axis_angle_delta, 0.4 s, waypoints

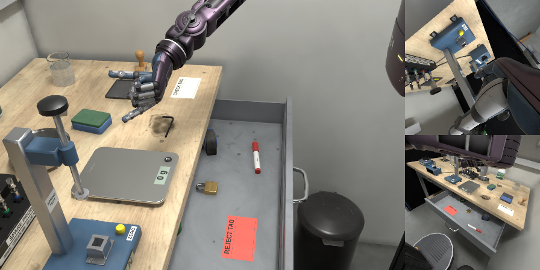R 596 -1 400, 87 49 -6, -44 72 -54, 61, tips 13 -11 103, 13 89 104, 5 36 63, -8 34 55, -18 32 50. Camera 310 599 786, 17 -78 -60, -98 -18 -4

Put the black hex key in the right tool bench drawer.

position: 3.9 -11.4 -4.7; rotation: 0.48 0.56 -0.67 73.4; gripper: 6.0; thumb: 0.0 0.0 0.0; index: 0.0 0.0 0.0; middle: 0.0 0.0 0.0; ring: 0.0 0.0 0.0; little: 0.0 0.0 0.0
